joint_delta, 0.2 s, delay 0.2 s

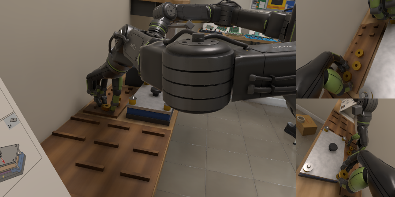R joints 94 53 -95 99 113 -53 -35, 483 -147 80, 2 5 -100, 27 96 5, 20, tips 15 28 124, 25 62 126, 6 63 125, -10 43 56, -22 42 51. L joints 82 28 -88 90 64 -56 33, 559 31 26, 0 1 -100, -81 58 0, 34, tips 15 -22 124, 24 -71 125, 6 -71 125, -10 -40 66, -21 -39 60. Torso joints 332. Base. Camera 330 717 327, 15 -92 -35, -98 -20 10

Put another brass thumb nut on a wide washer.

R500500500499500500499485t500510497i499495499m500497499r500500500l500500500 L497501499501496503501491t500495500i500505500m500505500r500500500l500500499 B500500500
